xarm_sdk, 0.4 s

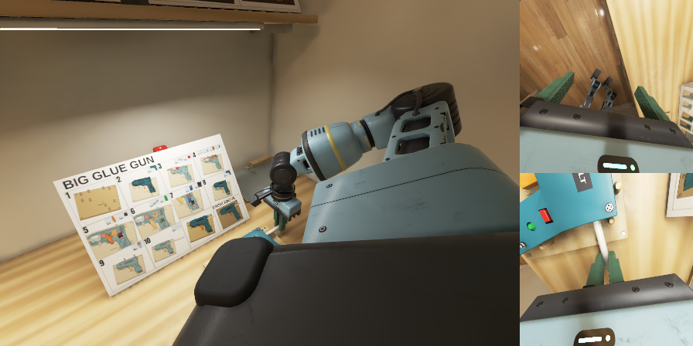R 248 -551 36, 0 0 -100, 85 -52 0, 10. L 456 252 330, 0 0 -100, 41 -91 0, 110. Base. Head -70 34. Camera 146 -84 544, 28 -78 -55, -94 -34 0
right.set_servo_cartesian([247.8, -551.0, 35.6, 180.0, 0.2, 58.5])
right.set_gripper_position(75)
left.set_servo_cartesian([456.1, 252.1, 329.7, 179.8, 0.1, 24.2])
left.set_gripper_position(850)
base.move(0.0, 0.0, 0.0)
head.move(-70.3, 33.5)

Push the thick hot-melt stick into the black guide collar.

right.set_servo_cartesian([253.5, -541.9, 35.6, 180.0, 0.2, 58.5])
right.set_gripper_position(52)
left.set_servo_cartesian([456.1, 252.2, 329.7, 179.8, 0.1, 24.2])
base.move(0.0, -0.1, 0.0)
head.move(-70.2, 33.5)
